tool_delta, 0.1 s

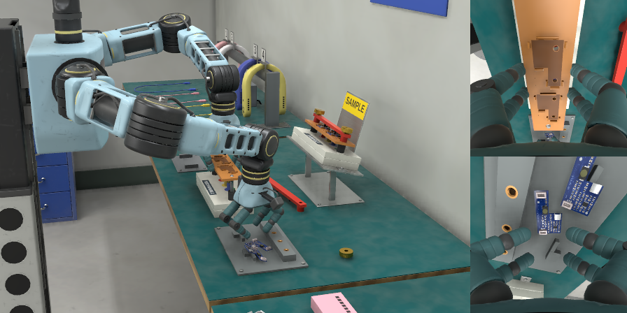R 33 611 1304, -6 99 8, -82 0 -58, 36, tips 19 -26 111, 19 26 110, -19 26 110, -19 -26 111. L -32 537 1575, -1 100 0, 97 0 23, 50, tips 19 32 131, 19 -34 131, -19 -34 131, -19 33 131. Base. Camera 1436, 0 31 95, 100 0 0

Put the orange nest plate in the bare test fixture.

R500500500500500500501t500500500i500501500m500500500r500500500 L500499519500500500485t500484496i500525493m500526493r500476493 B500500500
